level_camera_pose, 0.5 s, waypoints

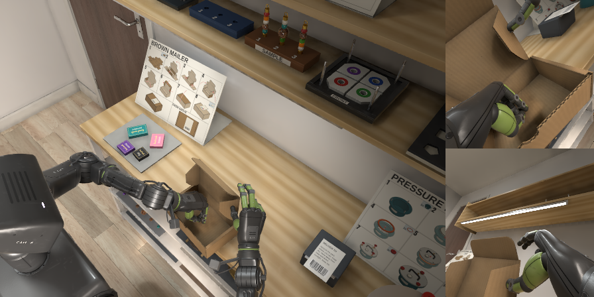R 45 876 568, -23 20 95, 31 -91 26, 74, tips 14 2 124, 24 90 125, 6 90 125, -10 41 66, -22 39 59. L -74 1060 605, 15 99 -3, -89 12 -44, 0, tips 15 -40 118, 25 -50 126, 4 -46 123, -10 -42 61, -22 -40 55. Base. Camera 1876, 0 75 66, 100 0 0
R511719392477520595531409526074t500500500i500500500m500500500r500500500l500500500 L482765401515599497411512456000t500500500i500500500m500500500r500500500l500500500 B500500500

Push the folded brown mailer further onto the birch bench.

R521719370480526595538413532072t500502501i500499500l500500499 L488764405527594520424533444000t504472488i495514494m499509494r500500497l501499498 B499500500
